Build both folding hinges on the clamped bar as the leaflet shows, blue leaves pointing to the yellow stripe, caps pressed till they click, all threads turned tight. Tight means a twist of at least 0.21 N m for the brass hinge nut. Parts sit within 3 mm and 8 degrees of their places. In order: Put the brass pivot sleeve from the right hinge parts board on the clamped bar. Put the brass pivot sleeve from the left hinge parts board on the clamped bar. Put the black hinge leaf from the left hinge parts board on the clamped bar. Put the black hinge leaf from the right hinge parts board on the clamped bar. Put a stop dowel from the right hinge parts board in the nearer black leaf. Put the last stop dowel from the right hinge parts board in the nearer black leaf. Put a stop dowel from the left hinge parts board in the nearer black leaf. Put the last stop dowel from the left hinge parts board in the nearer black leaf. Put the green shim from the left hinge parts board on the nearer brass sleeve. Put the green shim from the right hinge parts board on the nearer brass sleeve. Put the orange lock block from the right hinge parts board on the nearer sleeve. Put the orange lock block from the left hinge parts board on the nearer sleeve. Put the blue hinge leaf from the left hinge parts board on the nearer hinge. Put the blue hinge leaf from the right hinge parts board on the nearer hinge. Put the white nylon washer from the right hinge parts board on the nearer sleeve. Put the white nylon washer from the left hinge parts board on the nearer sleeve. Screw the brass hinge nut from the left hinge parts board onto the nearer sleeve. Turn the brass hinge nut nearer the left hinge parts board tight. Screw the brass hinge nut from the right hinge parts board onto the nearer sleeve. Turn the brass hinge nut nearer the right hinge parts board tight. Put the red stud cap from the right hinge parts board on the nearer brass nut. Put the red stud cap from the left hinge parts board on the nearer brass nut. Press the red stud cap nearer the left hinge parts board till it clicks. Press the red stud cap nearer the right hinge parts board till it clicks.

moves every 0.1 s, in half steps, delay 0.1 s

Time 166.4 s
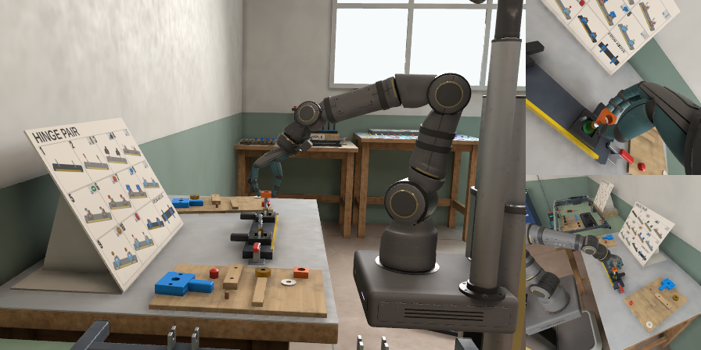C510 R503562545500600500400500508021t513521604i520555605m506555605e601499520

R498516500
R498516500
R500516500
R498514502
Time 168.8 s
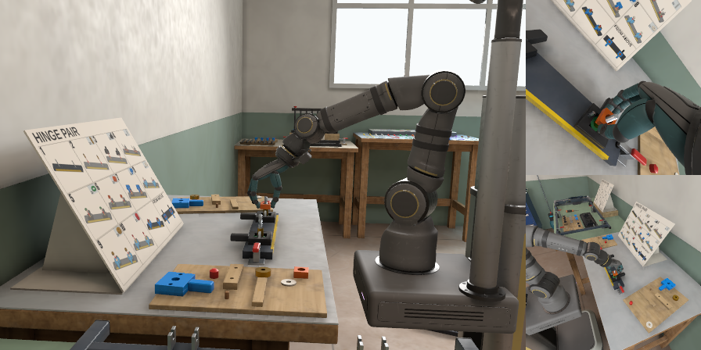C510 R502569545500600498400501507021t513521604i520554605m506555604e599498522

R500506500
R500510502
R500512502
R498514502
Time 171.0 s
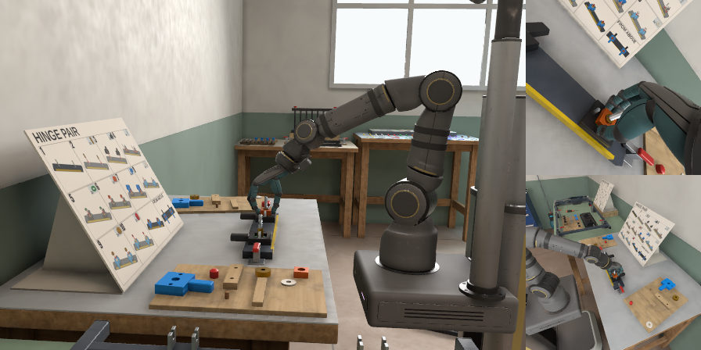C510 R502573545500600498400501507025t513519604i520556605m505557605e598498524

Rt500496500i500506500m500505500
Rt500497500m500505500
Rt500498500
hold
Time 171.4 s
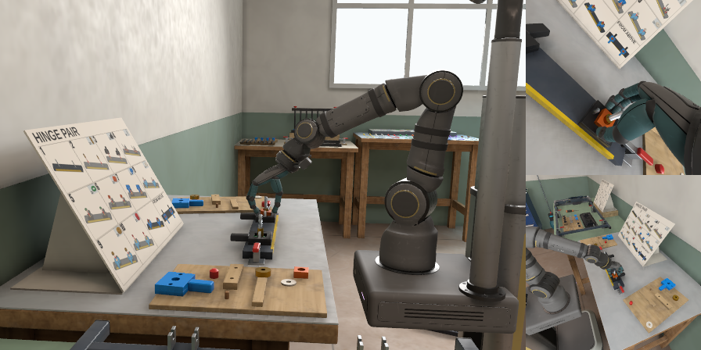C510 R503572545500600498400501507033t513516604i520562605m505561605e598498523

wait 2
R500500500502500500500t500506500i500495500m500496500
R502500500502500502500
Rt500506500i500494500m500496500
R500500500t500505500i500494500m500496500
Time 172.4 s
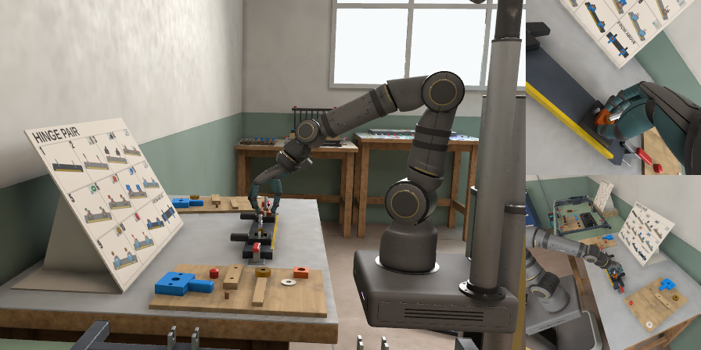C510 R503572545500600500400500507023t513520605i520556606m505556606e599498523

Rt501517495i499492497m500495497
Rt502518495i499491498m500494498
Rt501513496i499492498
Rt501511497
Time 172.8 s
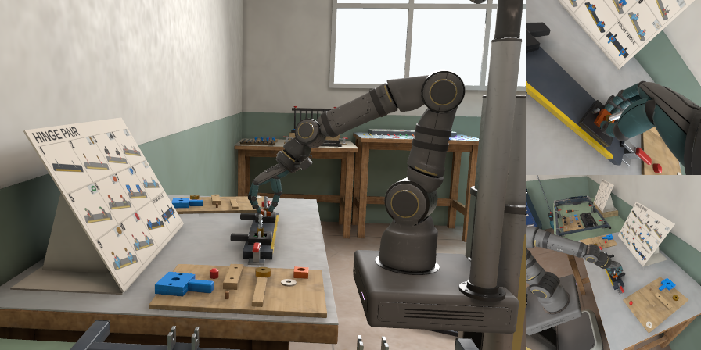C510 R503572545500600500400500507016t513527603i520554605m506555605e599498523

Rt501512497i499491498m499494498
Rt502513496i499491497m499493497
hold
hold
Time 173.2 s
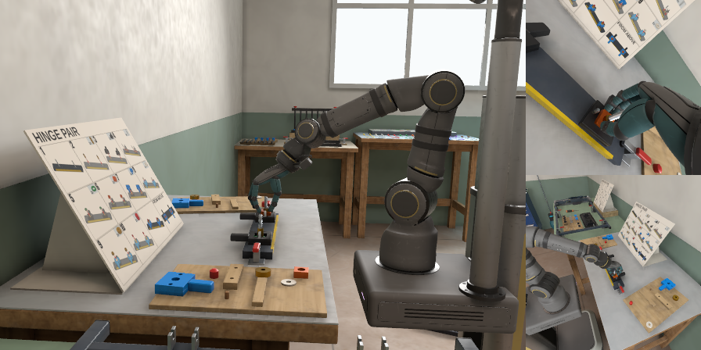C510 R503572545500600500400500507015t512527604i521553605m505555605e599498523

hold
hold
R500500502498498500500
R501498504496496501500
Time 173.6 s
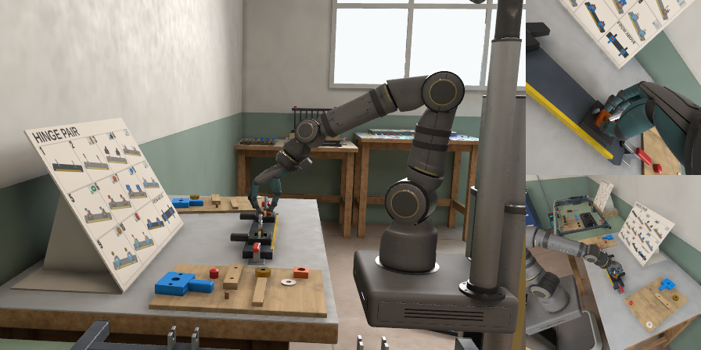C510 R503572545500600500400500507015t512527604i521553605m505555604e599498523

hold
hold
R502504502498498500500
R502508502
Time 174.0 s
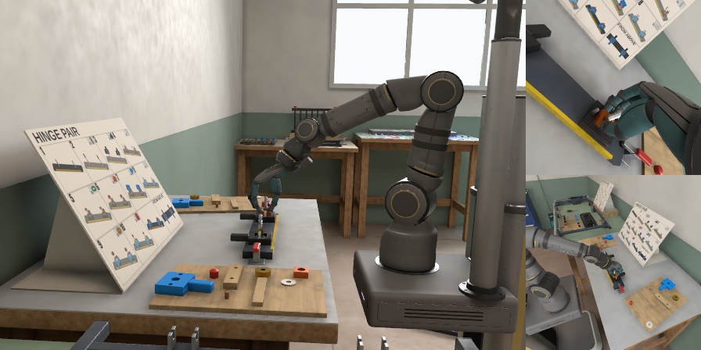C510 R503572545500600499400500506015t513527604i521554605m505555604e599498523

hold
R500508502
R500500502
Ri498490497m500493498
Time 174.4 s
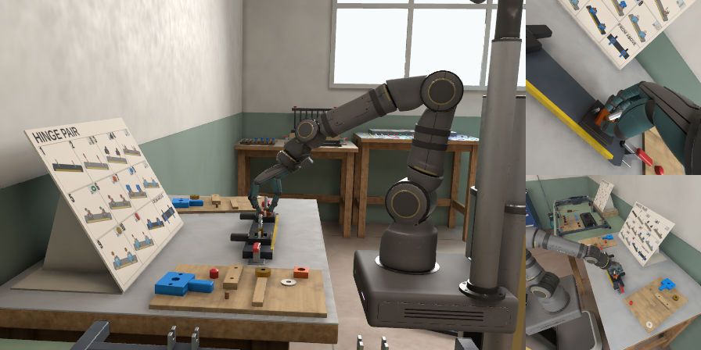C510 R503572545500600498400500505015t513527603i521554605m505555604e599498524

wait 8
R500500502498500500500
R498498502496500499500
R498496502494498499500
R498498502
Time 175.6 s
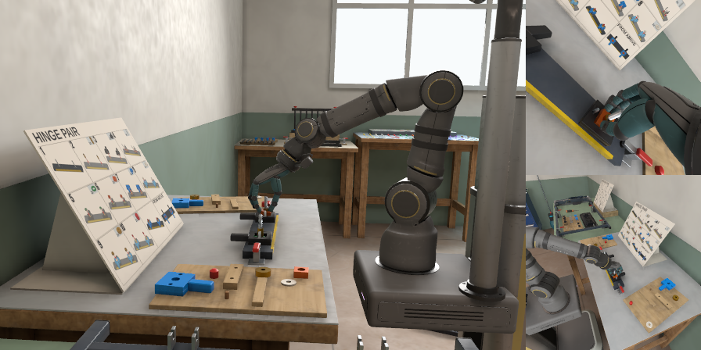C510 R503572545500600497400500505015t513527604i521554605m506555605e599498524

R498502502
R498506502
R498508502
hold
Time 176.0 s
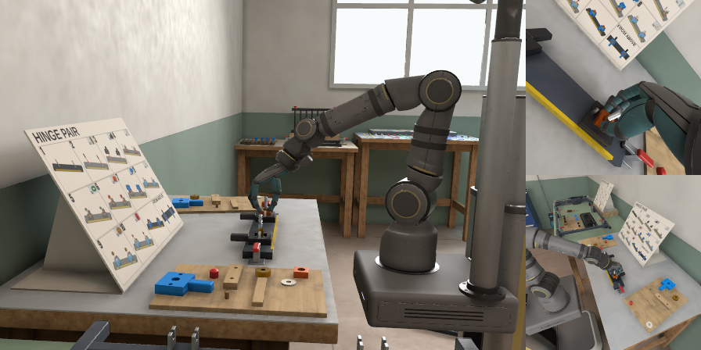C510 R503572545500600495400500504015t513527604i520553605m506555605e598498525

hold
R498500502
hold
hold
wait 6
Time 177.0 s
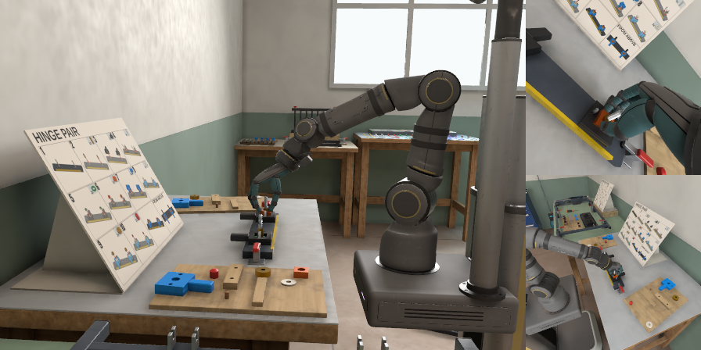C510 R503572545500600495400500504015t513526604i520553605m506554605e598498525

hold
R500500502t501508498i499495499m500496499
Rt500501500i500499500m500499500
R500498502t500499500i500501500m500501500
Rt500498500i500501500m500502500
Rt500497500i500502500m500502500
R498496500t500496500i500502500m500502500
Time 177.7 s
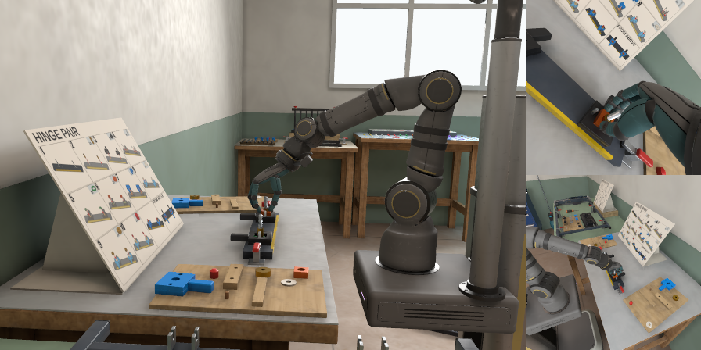C510 R503572545500600495400500504017t513526604i521555606m506556605e598498525

Rt500491501i500508500m500507500
Rm500506500
Ri499505500
hold
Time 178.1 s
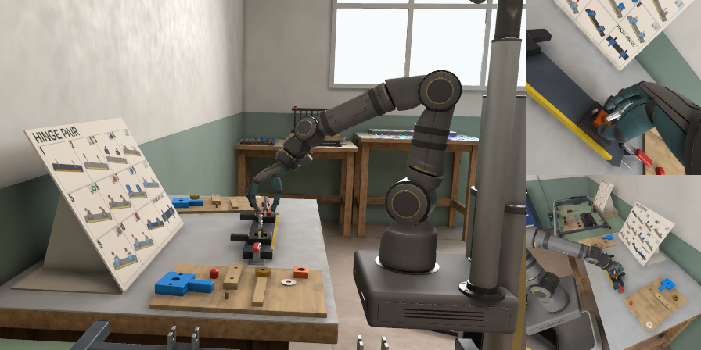C510 R503571545500600495400500504030t513519604i521561606m506562605e598498525

hold
R500500502
R500494502t500496500i500504500m499504500
R500482502t500492500i500508500m499508500
R498462500t500492500
R498440500
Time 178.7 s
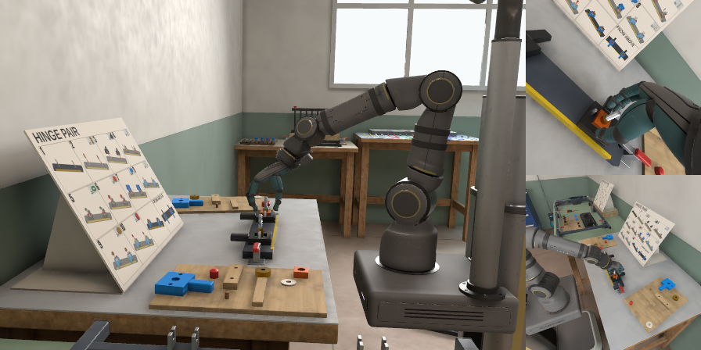C510 R503570545500600495400500504040t513513605i520566606m505566605e599498524

R501432487
R507440466
R513458429
R517474394502500500500
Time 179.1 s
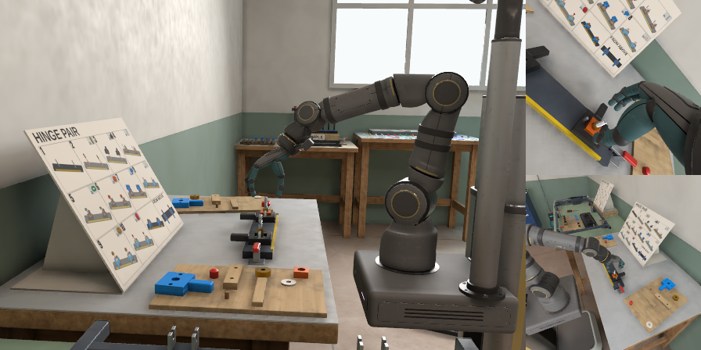C510 R503560543500600495400500504050t513508605i520570606m505571605e602499522

R523486369502498500500
R525494357502498500500
R526500354502498500500
R526506353
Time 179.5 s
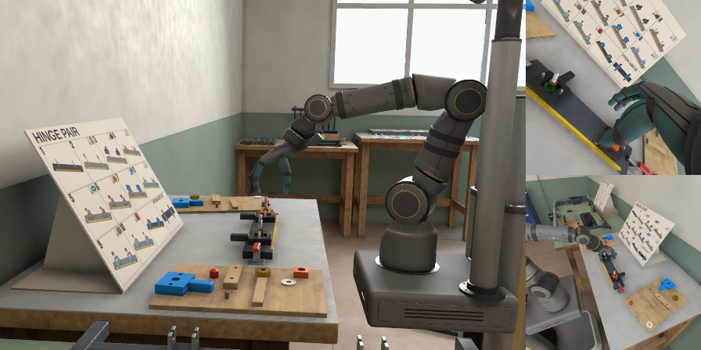C510 R506557524500600497400500504050t513508605i520570606m505571605e610502516

R526508353e524514488
R526510353500498500500e513504501
R526512354e497496507
R526514354500498500500e484492504
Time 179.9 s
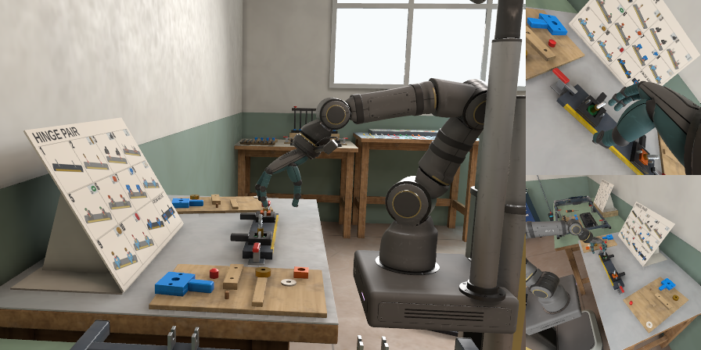C510 R511558499500600498400500503050t513508605i520570606m505571605e614505513

R526520354e473490498
R527526356502498500500e455486494
R523534366e450488487
R521542384e448490481
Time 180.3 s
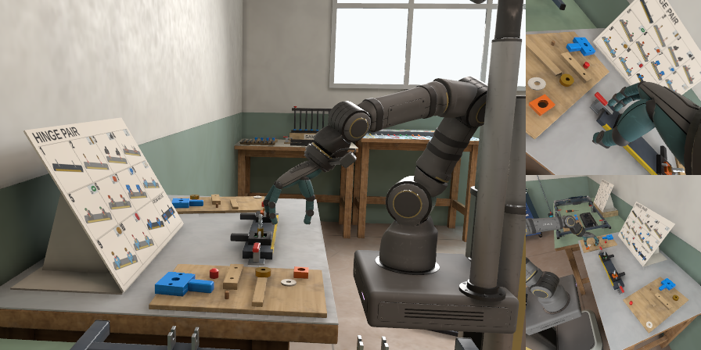C510 R515561475500600500400500502050t513508605i520570606m505571605e611504512

R514546411e458496477
R511546440e470500478
R505540466e478500485
R503530485e484500493
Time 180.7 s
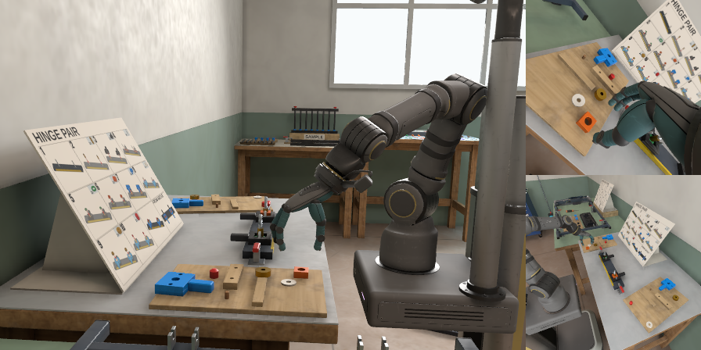C510 R518568458500600500400500502050t513508605i520570606m505571605e603503509

R501518496e489498498
hold
hold
hold
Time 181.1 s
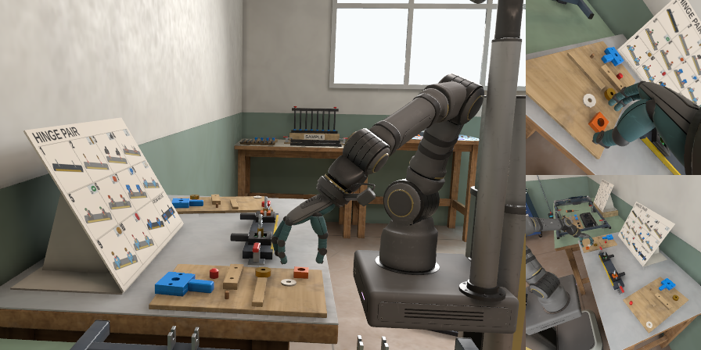C510 R518573456500600500400500502050t513508605i520570606m505571605e601502508

R498500502
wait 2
Re490496509
Re481492515
R498502502500502500500t500504500i500497500m500496500e478492513
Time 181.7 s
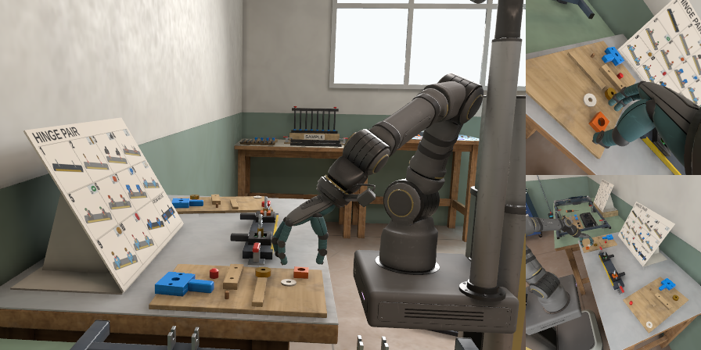C510 R518573456500600500400500502050t513508605i520570606m505571605e601502508

R497514503500512500500t500505500i500496500m500495500e490502492
R498526502500520500500i500496500
R498530502t500505500i500495500m500495500
R498526502i500495500m500495500
